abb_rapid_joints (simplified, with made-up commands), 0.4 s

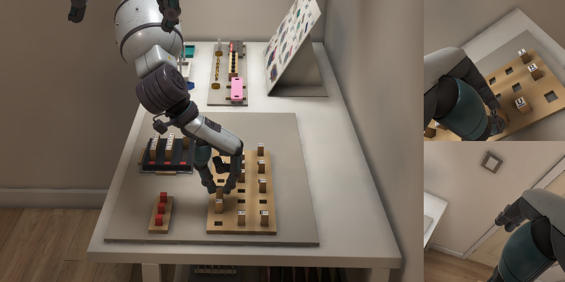R joints 99 50 -64 114 -114 94 -123, 669 -182 522, 0 0 -100, 100 0 0, 119, tips 21 -14 152, 30 130 154, 6 130 155. L joints 93 34 -115 94 38 -60 97, 752 125 60, 1 2 -100, -98 -20 -1, 1, tips 21 -42 153, 24 -73 155, 9 -54 88. Torso joints 552. Camera 984 -1036 768, -19 87 -45, 98 21 -1
T_ROB_R: MoveAbsJ [98.9,50.0,-64.4,113.7,-114.2,94.2,-122.7], v10, fine, tool0;
T_ROB_R: g_MoveTo 119.0;
T_ROB_R: Set_thumb [21.3,-13.6,151.9];
T_ROB_R: Set_index [30.0,129.6,153.6];
T_ROB_R: Set_middle [5.7,130.3,154.5];
T_ROB_L: MoveAbsJ [93.4,33.5,-115.1,93.6,37.6,-59.8,97.2], v10, fine, tool0;
T_ROB_L: g_MoveTo 0.7;
T_ROB_L: Set_thumb [21.4,-42.5,152.9];
T_ROB_L: Set_index [24.0,-73.1,154.8];
T_ROB_L: Set_middle [8.8,-53.9,88.1];
Set_torso [551.9];

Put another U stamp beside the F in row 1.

T_ROB_R: MoveAbsJ [99.0,49.9,-64.5,113.7,-114.2,94.2,-122.7], v10, fine, tool0;
T_ROB_R: Set_index [30.0,129.5,153.6];
T_ROB_R: Set_middle [5.7,130.2,154.5];
T_ROB_L: MoveAbsJ [97.1,38.5,-115.1,99.8,39.5,-61.4,95.8], v150, fine, tool0;
T_ROB_L: g_MoveTo 0.0;
T_ROB_L: Set_thumb [22.2,-49.7,150.8];
T_ROB_L: Set_index [24.9,-65.6,152.4];
T_ROB_L: Set_middle [8.9,-53.9,82.1];
